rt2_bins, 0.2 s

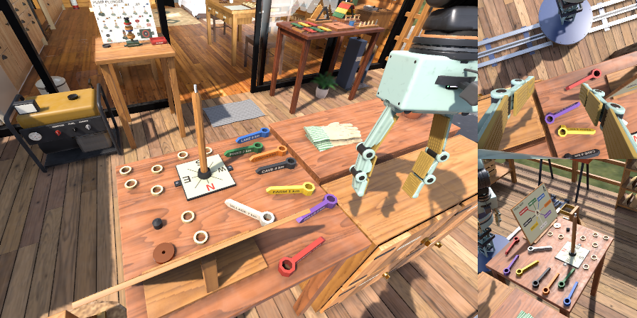R 504 -262 277, -19 9 -98, 43 90 0, 94. Base. Camera 350 144 617, 67 -32 -68, -41 -91 3

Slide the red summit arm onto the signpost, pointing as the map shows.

0 132 141 101 133 142 96 153 128 128 128
